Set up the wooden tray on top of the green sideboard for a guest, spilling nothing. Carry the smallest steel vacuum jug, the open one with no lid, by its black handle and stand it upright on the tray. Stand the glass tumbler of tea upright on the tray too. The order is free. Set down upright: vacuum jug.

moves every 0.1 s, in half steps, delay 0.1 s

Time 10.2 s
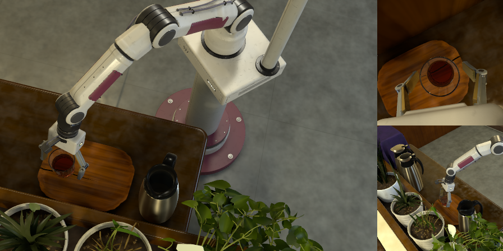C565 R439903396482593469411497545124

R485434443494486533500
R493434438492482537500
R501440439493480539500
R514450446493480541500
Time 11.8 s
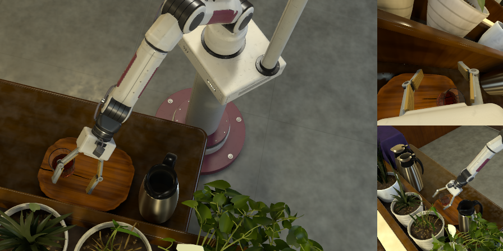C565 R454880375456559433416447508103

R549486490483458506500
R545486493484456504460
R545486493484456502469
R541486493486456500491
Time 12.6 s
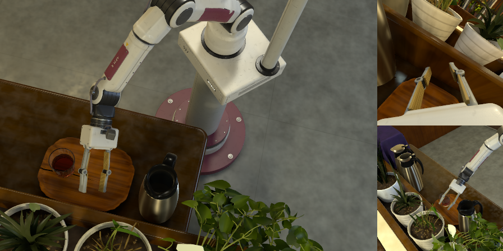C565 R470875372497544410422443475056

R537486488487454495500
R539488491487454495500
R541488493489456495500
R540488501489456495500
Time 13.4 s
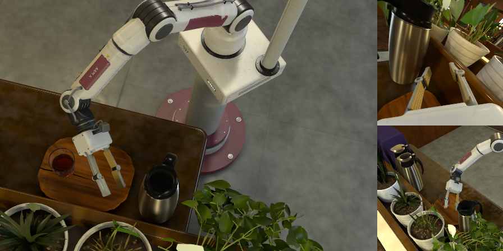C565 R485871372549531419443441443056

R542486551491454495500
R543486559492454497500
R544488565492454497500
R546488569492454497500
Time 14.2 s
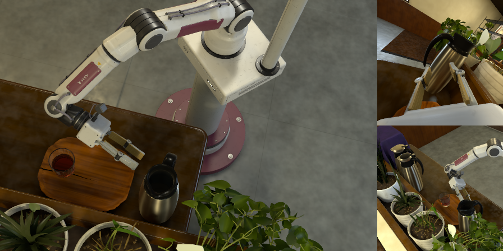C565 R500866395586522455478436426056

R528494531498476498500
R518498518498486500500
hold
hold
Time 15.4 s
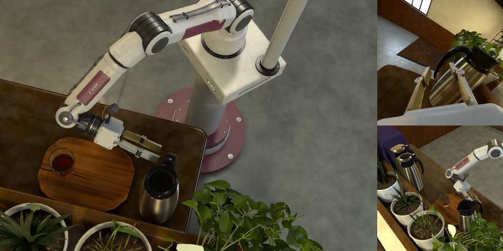C565 R516868396592521468489434425056

R560514477500500500460
R546510482500500500460
R531508488500500500460
R515504494
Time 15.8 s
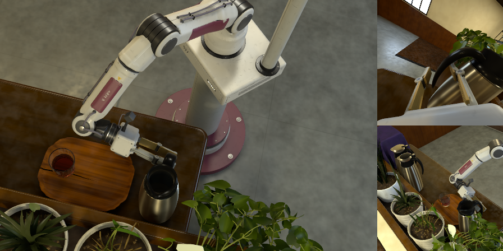C565 R527870392592521468489434425056

R506502497500500500460
R502500500500500500460
hold
hold
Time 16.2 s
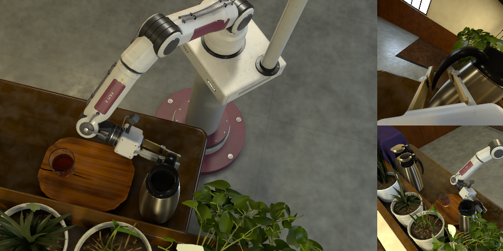C565 R528870392592521468488436424038

hold
hold
hold
R500492498498500500500
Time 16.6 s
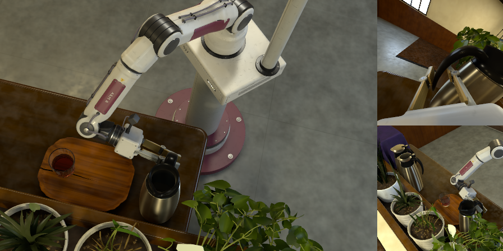C565 R528870392592521468488437424037

R500484500500500500500
R498468500498502500500
R494454503
R483446506490508503500
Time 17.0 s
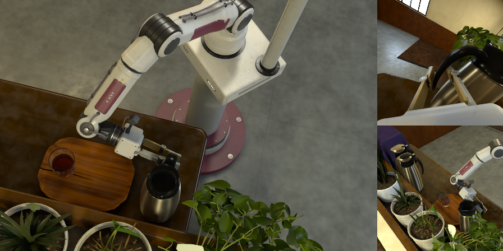C565 R528868392592521468487440421037

R471446511490512503500
R460456517492518503500
R450470520490522503500
R439484525492528503500
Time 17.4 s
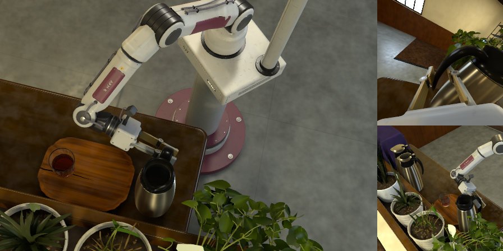C565 R523860394589522461481439423036

R425492531492536503500
R416494536491540505500
R412496539491540507500
R418496536491538507500
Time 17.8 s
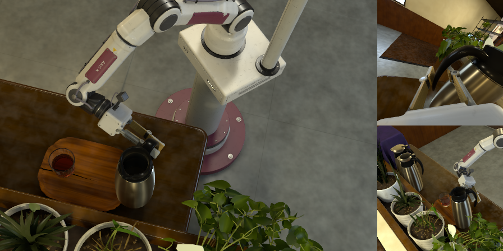C565 R509859400578521441464438430036

R427496533493532505500
R443498525493526505500
R456500519495520505500
R471510511495514507500
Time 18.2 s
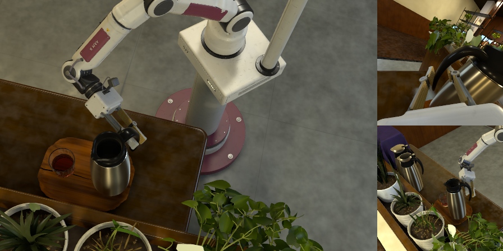C565 R497860405565521426451438439036

R481522508
R491534505
R496536502
R500530500
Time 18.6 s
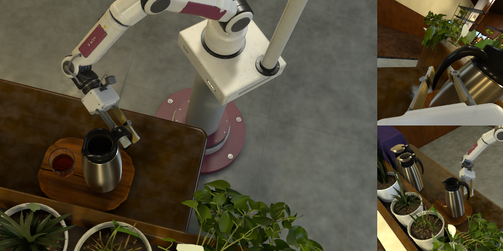C565 R493865406561521424448438441036

R500520500495502507500
R500508500
hold
R498498500495500507500
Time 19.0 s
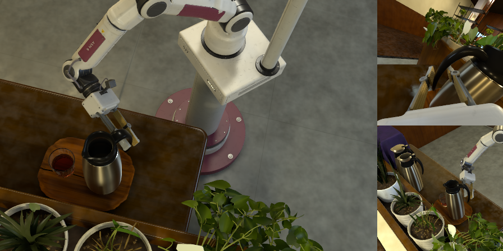C565 R493869406561520423448438442036

hold
hold
R500502500498500504519
hold
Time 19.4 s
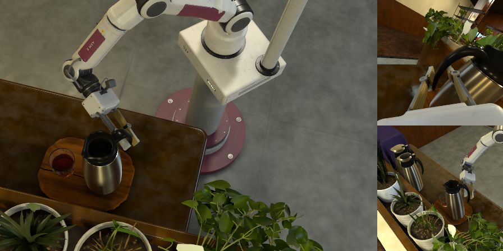C565 R493869406561520423448438442036

hold
hold
hold
hold
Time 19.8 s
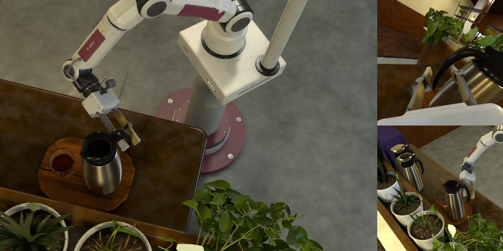C565 R493869406561521423448437442056

R496500502
R493498509
R482496522
R472492538
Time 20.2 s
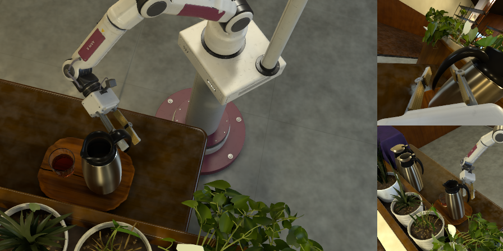C565 R493869407560521423449436442056

R462486551500500500505
R455482560
R451474566500500500540
R448468571500500500540
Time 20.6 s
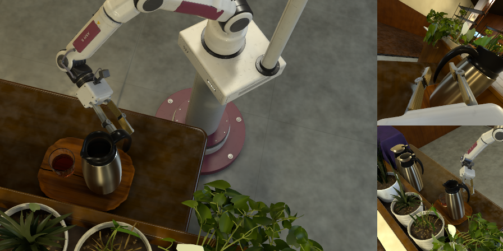C565 R486866416560521423449436442056

R450462568500500500540
R453462560500500500540
R463468547500500500540
R475478531500500500540
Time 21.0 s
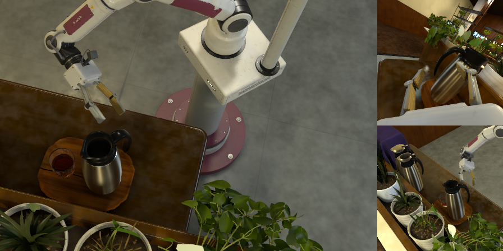C565 R476859428560521423449436443100

R488488520500498498535
hold
R498498502
R500500500500500500500
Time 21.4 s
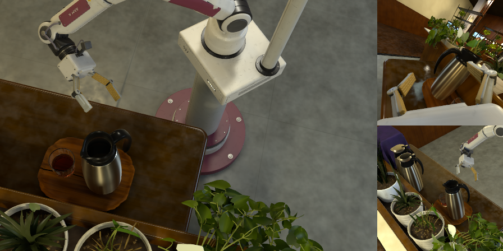C565 R474857431561521423449437442144

hold
R500500500
hold
hold
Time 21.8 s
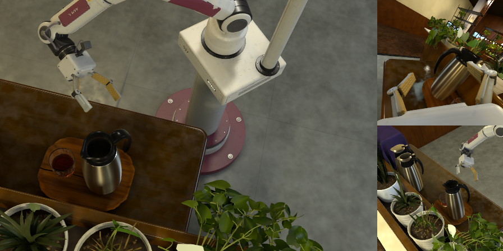C565 R474857431561521423449437442144

hold
hold
hold
hold
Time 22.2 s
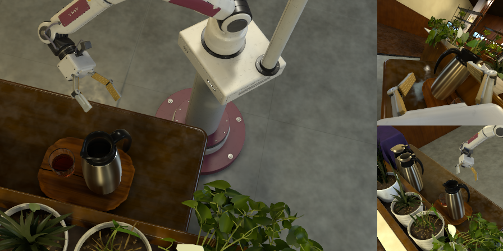C565 R474857431561521423449437442144

done
